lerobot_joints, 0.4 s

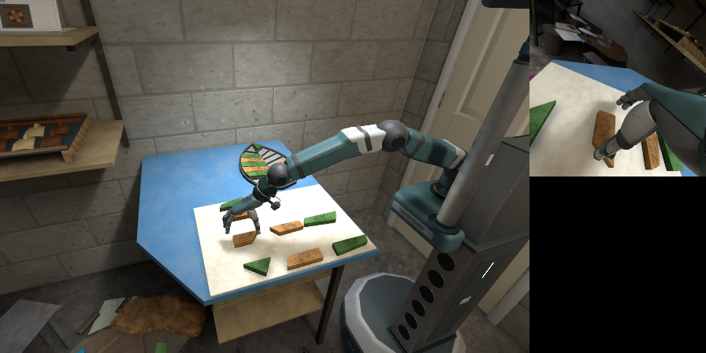R joints -79 60 55 27 13, 186 760 63, -12 5 -99, 36 93 0, 90, tips 15 -6 125, 21 99 126, 4 99 125. Torso joints 567. Base. Camera -458 918 711, 79 -28 -54, -32 -95 2
{"j1.pos": -78.9, "j2.pos": 60.5, "j3.pos": 54.8, "j4.pos": 27.0, "j5.pos": 12.5, "grip.pos": 93, "thumb_x.pos": 15.3, "thumb_y.pos": -5.5, "thumb_z.pos": 124.6, "index_x.pos": 20.9, "index_y.pos": 98.8, "index_z.pos": 125.8, "middle_x.pos": 3.6, "middle_y.pos": 99.2, "middle_z.pos": 124.9, "t1.pos": 566.8, "forward.pos": 0.0, "left.pos": 0.0, "turn_left.pos": 0.0}

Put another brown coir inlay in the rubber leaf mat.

{"j1.pos": -79.1, "j2.pos": 61.9, "j3.pos": 55.0, "j4.pos": 25.5, "j5.pos": 12.6, "grip.pos": 94, "thumb_x.pos": 15.3, "thumb_y.pos": -5.4, "thumb_z.pos": 124.3, "index_x.pos": 21.0, "index_y.pos": 99.3, "index_z.pos": 125.8, "middle_x.pos": 3.5, "middle_y.pos": 99.4, "middle_z.pos": 124.9, "t1.pos": 566.8, "forward.pos": 0.2, "left.pos": 0.0, "turn_left.pos": 0.0}
